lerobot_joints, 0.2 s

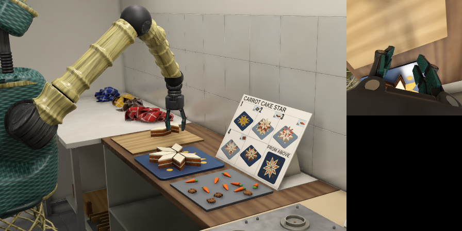R joints 133 3 32 92 -33 -52 -7, 775 22 100, 0 0 -100, 76 -65 0, 58. Torso joints 590. Base. Camera -271 -1744 677, 49 84 -25, 86 -51 -4
{"j1.pos": 132.7, "j2.pos": 3.1, "j3.pos": 32.0, "j4.pos": 91.9, "j5.pos": -32.8, "j6.pos": -51.5, "j7.pos": -6.8, "grip.pos": 52, "t1.pos": 590.4, "forward.pos": 0.0, "left.pos": 0.0, "turn_left.pos": 0.0}

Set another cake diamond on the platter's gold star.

{"j1.pos": 129.4, "j2.pos": 0.0, "j3.pos": 34.5, "j4.pos": 85.4, "j5.pos": -32.8, "j6.pos": -54.1, "j7.pos": -8.6, "grip.pos": 52, "t1.pos": 590.4, "forward.pos": 0.1, "left.pos": 0.0, "turn_left.pos": 0.0}
